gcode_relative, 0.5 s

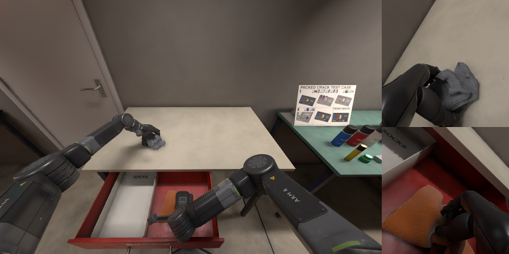R 330 42 35, 6 0 -100, 100 0 6, 26, tips 18 29 126, 22 70 129, 3 71 129, -14 74 127, -33 76 112. L 645 227 162, 0 0 -100, -71 70 0, 75, tips 15 -2 124, 21 -90 125, 4 -95 125, -12 -95 121, -27 -97 106. Base. Camera 93 0 712, 78 -1 -63, -2 -100 0

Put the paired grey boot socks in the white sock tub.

T1 G91 G1 X-0.1 Y-0.2 Z-0.3 A0.2 B-0.9 C-0.2 S96.0
T1 M100 (thumb) -1.3 -31.5 -10.5
T1 M100 (index) -0.6 14.3 -3.3
T1 M100 (middle) 0.4 12.4 -2.9
T1 M100 (ring) 2.5 11.3 -3.8
T1 M100 (little) 2.3 11.4 -5.7
T2 G91 G1 X0.1 Y0.0 Z2.4 A0.0 B0.0 C0.0 S32.5
T2 M100 (thumb) 0.0 -17.1 0.1
T2 M100 (index) 0.0 15.8 -0.1
T2 M100 (middle) 0.1 19.6 -0.1
T2 M100 (ring) 0.0 20.1 0.0
T2 M100 (little) -0.1 18.9 2.9
